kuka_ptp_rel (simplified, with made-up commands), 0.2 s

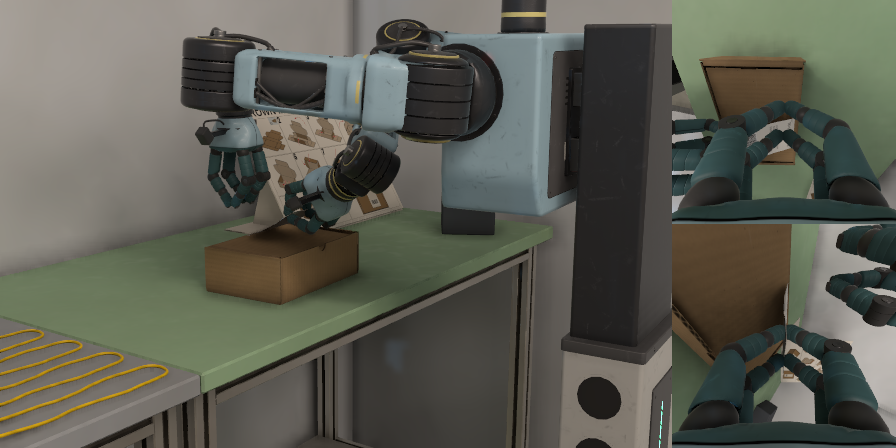R joints 101 -5 -118 113 50 -109 130, 439 -15 124, 82 -34 -46, 50 1 87, 0, tips 19 -4 129, 19 7 130, -19 5 130, -19 -6 130. L joints 95 21 -92 80 96 -89 -120, 516 50 152, -1 -4 -100, 100 1 -1, 0, tips 19 7 130, 19 -6 130, -19 -8 130, -19 5 130. Torso joints 734. Base. Camera -431 1225 417, 53 -82 -20, -84 -54 0

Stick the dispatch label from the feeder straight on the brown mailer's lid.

R: PTP_REL {A1 1.17, A2 1.20, A3 0.86, A4 -0.28, A5 4.73, A6 4.11, A7 -2.68}
L: PTP_REL {A1 0.27, A2 -8.13, A3 -0.28, A4 -7.50, A5 -0.14, A6 -1.00, A7 0.61}
SET_torso({t1 -1.1})
